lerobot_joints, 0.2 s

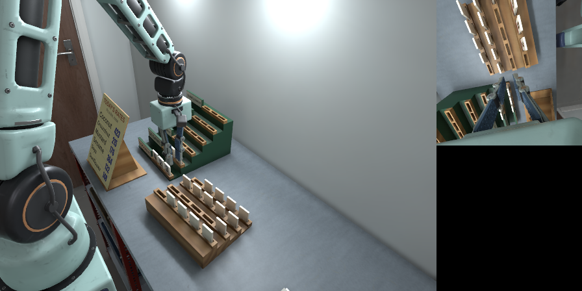R joints -36 20 -10 121 6 39 109, 384 188 1018, 0 0 -100, -100 -7 0, 22. Torso joints 450. Base. Camera 84 -370 1511, 52 62 -58, 78 -62 5
{"j1.pos": -36.3, "j2.pos": 20.3, "j3.pos": -9.8, "j4.pos": 121.5, "j5.pos": 5.9, "j6.pos": 38.6, "j7.pos": 108.7, "grip.pos": 16, "t1.pos": 449.8, "forward.pos": 0.0, "left.pos": 0.0, "turn_left.pos": 0.0}

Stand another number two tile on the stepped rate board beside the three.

{"j1.pos": -33.9, "j2.pos": 14.9, "j3.pos": -10.6, "j4.pos": 129.3, "j5.pos": 4.8, "j6.pos": 36.6, "j7.pos": 104.5, "grip.pos": 16, "t1.pos": 449.8, "forward.pos": -0.2, "left.pos": 0.1, "turn_left.pos": 0.0}
